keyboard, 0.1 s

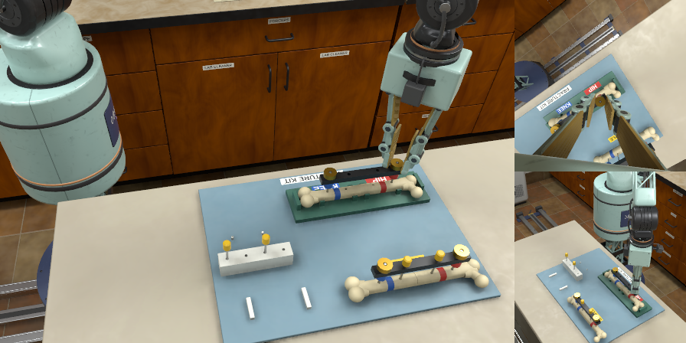R 285 663 698, -1 100 0, 86 0 -51, 25. Base. Camera 775, 1 71 70, 100 -1 0

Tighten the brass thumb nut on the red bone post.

> f1 e1 z11
